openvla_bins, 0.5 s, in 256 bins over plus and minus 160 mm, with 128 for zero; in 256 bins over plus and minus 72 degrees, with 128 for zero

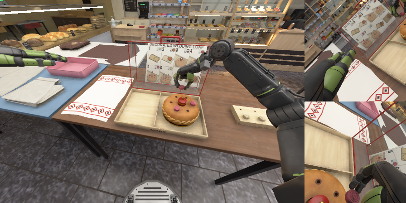R 157 -80 535, 1 72 70, -80 -41 43, 24, tips 15 27 124, 24 66 124, 7 67 125, -9 41 60, -21 40 54. L -339 -54 305, 9 59 80, -48 73 -49, 29, tips 55 -104 74, 27 -144 96, 4 -153 102, -18 -145 97, -40 -125 83. Base. Camera 478, 0 -71 -70

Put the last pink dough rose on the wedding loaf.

116 136 139 128 128 128 25 128 128 128 128 128 128 128 128 128 128 128 128 128 128 128 128 128 128 128 128 128 77 128 128 128 128 128 128 128 128 128 128 128 128 128 128 128 128 128 128
